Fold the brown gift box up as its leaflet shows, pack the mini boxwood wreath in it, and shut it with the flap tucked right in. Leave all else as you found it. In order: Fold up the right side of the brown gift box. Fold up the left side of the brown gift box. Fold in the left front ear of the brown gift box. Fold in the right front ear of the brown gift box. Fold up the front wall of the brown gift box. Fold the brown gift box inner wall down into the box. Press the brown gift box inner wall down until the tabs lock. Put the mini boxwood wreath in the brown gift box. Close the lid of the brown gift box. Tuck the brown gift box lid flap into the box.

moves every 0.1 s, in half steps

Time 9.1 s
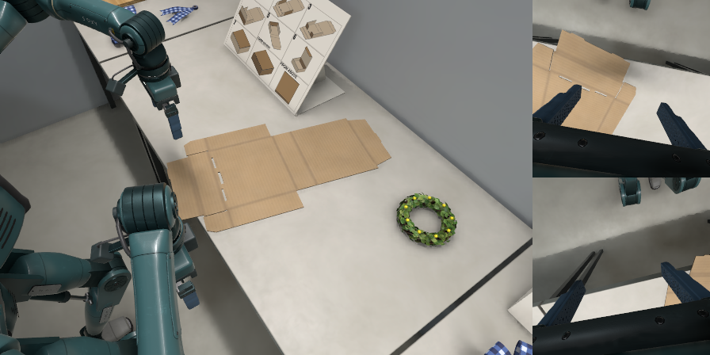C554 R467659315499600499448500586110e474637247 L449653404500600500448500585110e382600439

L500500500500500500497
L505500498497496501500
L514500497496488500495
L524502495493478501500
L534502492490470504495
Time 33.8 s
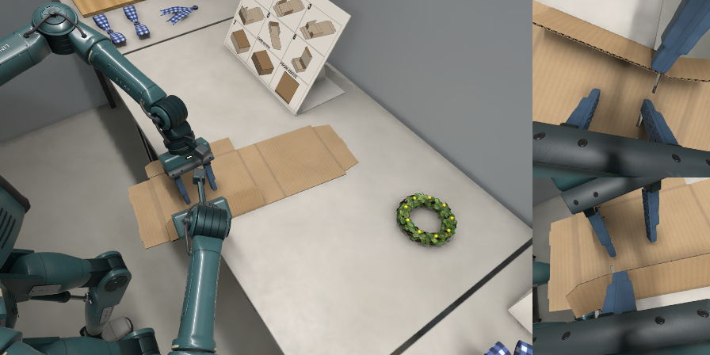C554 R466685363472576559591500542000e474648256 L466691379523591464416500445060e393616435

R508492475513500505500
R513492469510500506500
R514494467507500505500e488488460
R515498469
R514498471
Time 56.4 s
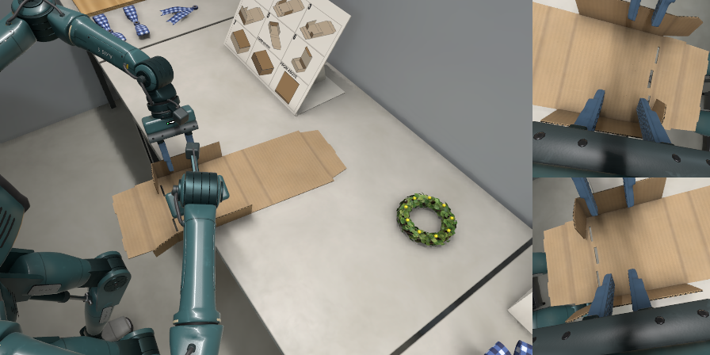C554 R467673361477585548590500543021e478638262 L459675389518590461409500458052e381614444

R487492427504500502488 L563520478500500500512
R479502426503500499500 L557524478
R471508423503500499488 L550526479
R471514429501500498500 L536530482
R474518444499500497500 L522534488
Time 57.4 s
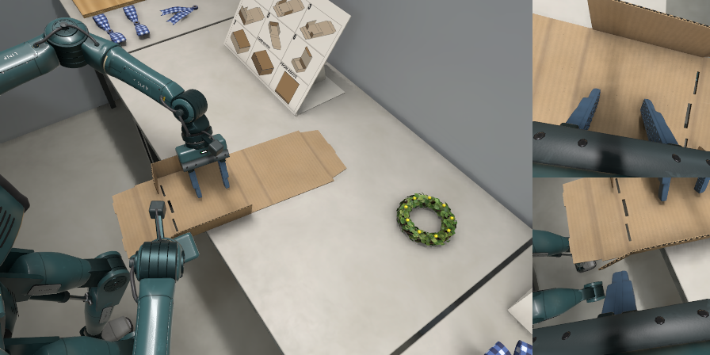C554 R455682336481585549591495542000e466636234 L473691382518590461409499458060e397623432

R484544502497500497500 L500514500
R489538506 L499512502
R494530508498500499500 L499514502
R498518506498500499500
hold
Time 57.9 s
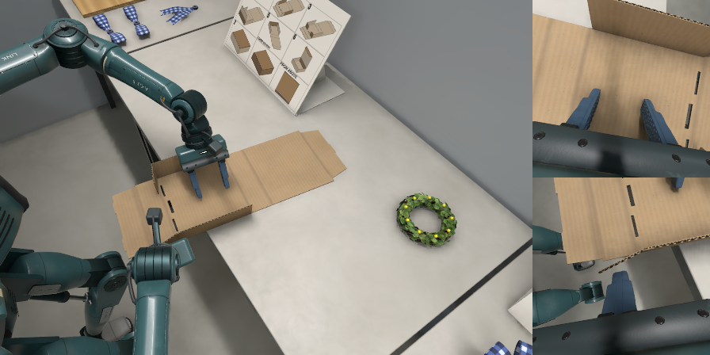C554 R453690338483586548590494542000e467640236 L473691382518590461409500458060e397624432

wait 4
R504498502
hold
hold
hold
R495500507
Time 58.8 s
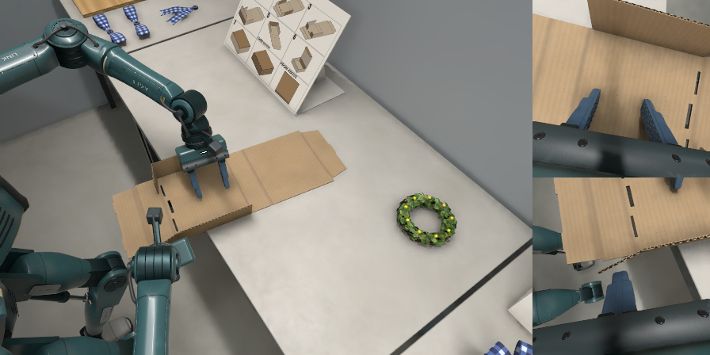C554 R453689338483586548590494542000e467640236 L473691382518590461409500458060e397624433

R488496514498500499500
R482496518496500494500
R483498521495500491500
R485500522496500490500
R486498522496502488500
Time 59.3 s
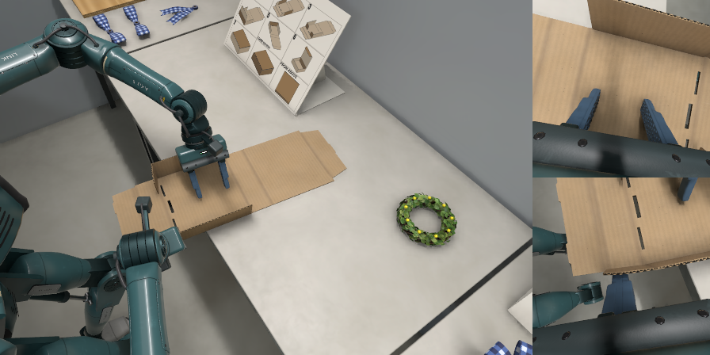C554 R449688342488588545590490543000e471643244 L473691382518590461409500458060e397624433

R489496528495502487500e522506550
R493496532495502487500
R499498534495502487500
R503498534495500487500
R512498533495500487500
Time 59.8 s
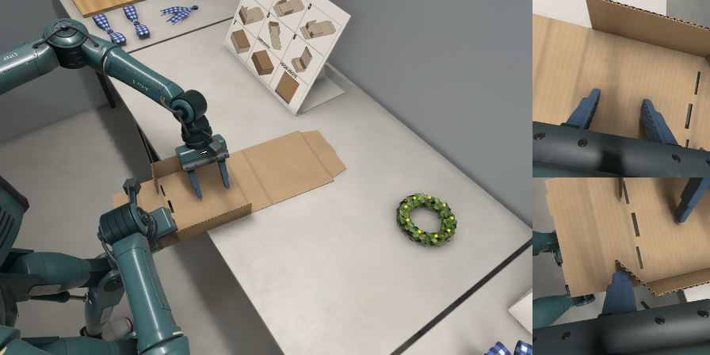C554 R447688351500591541589481542000e476645259 L473691382518590461409500458060e397624433

R519498534495502487500
R523496527496504488500
R524496521496504488500
R527496518495502487500
R528498516495502487500
